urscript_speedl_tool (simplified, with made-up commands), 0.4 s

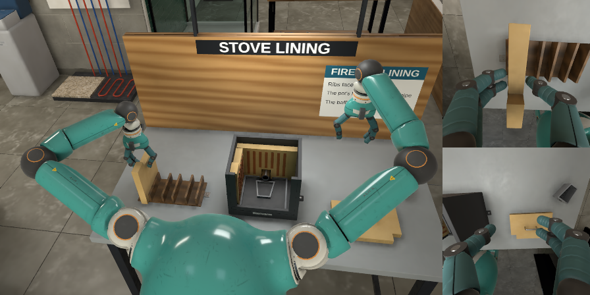R 377 768 888, -1 100 0, 99 1 -17, 68, tips 0 -43 145, 12 42 146, -12 41 146. L -352 887 936, 0 100 1, 99 0 -17, 31, tips 0 25 145, 12 -24 146, -12 -23 147. Base. Camera 1038, -5 66 75, 100 7 0

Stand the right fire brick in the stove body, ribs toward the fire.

right: speedl(in_tool([0.000, 0.000, 0.000, 0.00, 0.00, 0.00]), a=5)
right: rq_move(118)
right: set_thumb([0.000, 0.000, 0.000])
right: set_index([0.000, 0.000, 0.000])
right: set_middle([0.000, 0.000, 0.000])
left: speedl(in_tool([0.001, 0.000, 0.005, 0.00, 0.00, 0.00]), a=5)
left: rq_move(240)
left: set_thumb([0.000, -0.034, -0.016])
left: set_index([0.000, 0.022, -0.009])
left: set_middle([0.000, 0.024, -0.011])
set_base([0.000, 0.000, 0.000])
